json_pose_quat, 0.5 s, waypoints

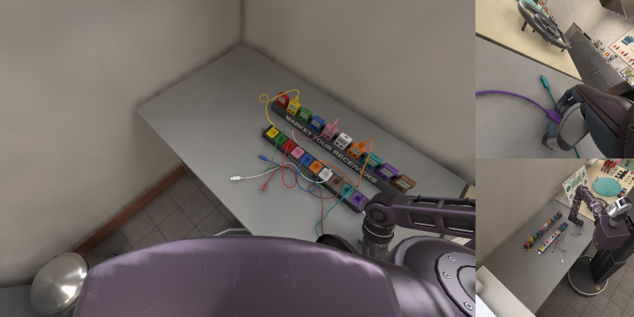R 113 -377 799, -2 0 -100, -99 -13 3, 14, tips 14 21 90, 14 58 92, 5 37 63, -8 34 55, -18 33 50. Base. Head 0 63. Camera 113 -4 1431, 45 0 -89, 0 -100 0
{"arm": {"position": [0.113, -0.377, 0.799], "rotation": [0.010, 0.752, -0.659, -0.008], "gripper": 0.014, "thumb": [0.014, 0.021, 0.090], "index": [0.014, 0.058, 0.092], "middle": [0.005, 0.037, 0.063], "ring": [-0.008, 0.034, 0.055], "little": [-0.018, 0.033, 0.050]}, "base": [0.000, 0.000, 0.000], "head": [-0.001, 1.099]}

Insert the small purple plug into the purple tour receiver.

{"arm": {"position": [0.111, -0.375, 0.797], "gripper": 0.013, "index": [0.014, 0.058, 0.091], "middle": [0.005, 0.036, 0.063], "little": [-0.017, 0.033, 0.050]}, "head": [0.002, 1.098]}
